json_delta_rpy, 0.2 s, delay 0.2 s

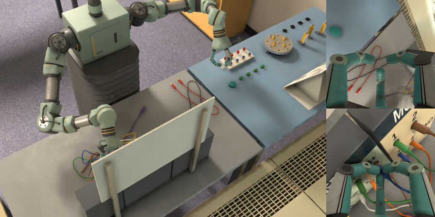R 639 -272 978, 73 -27 -63, -69 -28 -67, 9, tips 0 -10 132, 12 6 134, -12 6 134. L 491 448 1088, 55 -9 -83, 82 -12 56, 26, tips 0 21 133, 18 -10 133, -18 -11 133. Base. Camera 1300 -537 2317, -49 37 -79, 57 82 3

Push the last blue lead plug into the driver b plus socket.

{"right": {"position": {"x": 2.1, "y": 0.3, "z": 0.7}, "rotation": {"roll": -0.3, "pitch": -3.8, "yaw": 1.6}, "grip": 0.00, "index": {"index_x": -1.0, "index_y": 0.1, "index_z": -1.0}, "middle": {"middle_x": 1.1, "middle_y": -0.3, "middle_z": -1.0}}, "left": {"grip": 0.19}}
